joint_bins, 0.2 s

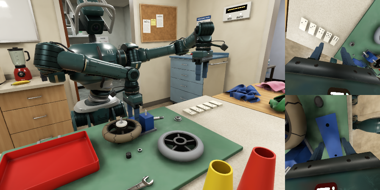R joints 101 2 -108 99 -81 71 3, 355 66 27, -1 0 -100, -100 -1 1, 58. L joints 108 64 -90 90 -82 105 -137, 462 385 194, 0 0 -100, 27 -96 0, 56. Torso joints 380. Base. Camera 970 -215 360, -83 46 -31, 49 87 -5

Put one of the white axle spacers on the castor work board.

133 131 135 129 133 135 111 135 128 128 128 128 128 128 128 130 128 128 128 128
